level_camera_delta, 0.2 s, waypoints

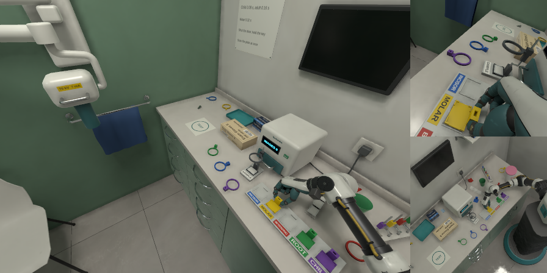R 303 623 352, -27 95 -15, -51 -1 86, 9, tips 16 31 125, 16 64 126, 6 45 62, -10 43 56, -22 42 51. Base. Camera 669, 0 64 77, 100 0 0

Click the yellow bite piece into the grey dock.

R499495499500500502491t500512497i501489497m500500500r500500500l501499500 B500500500
